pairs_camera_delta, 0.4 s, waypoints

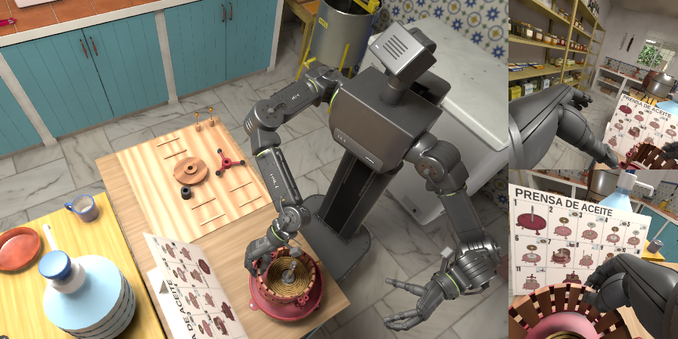R 11 288 979, 0 87 50, -100 3 -5, 3, tips 13 31 104, 20 47 105, 6 46 105, -9 36 47, -18 35 43. L 313 304 809, -88 9 47, 28 -69 67, 81, tips 13 10 103, 18 -89 104, 3 -89 105, -11 -90 102, -24 -88 86. Base. Camera 1960, 6 -58 -81

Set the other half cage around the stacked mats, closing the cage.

R: position x=+2 y=+24 z=+38 rotation rx=+0.0 ry=+0.0 rz=+0.0 grip=-3 thumb thumb_x=+7 thumb_y=+39 thumb_z=-26 index index_x=-5 index_y=-22 index_z=-12 middle middle_x=-2 middle_y=-20 middle_z=-12 ring ring_x=+0 ring_y=+0 ring_z=+0 little little_x=+0 little_y=+0 little_z=+0 | L: position x=+0 y=+0 z=+0 rotation rx=-0.1 ry=+0.0 rz=+0.0 | base forward=+0 left=+0 turn_left=+0.0
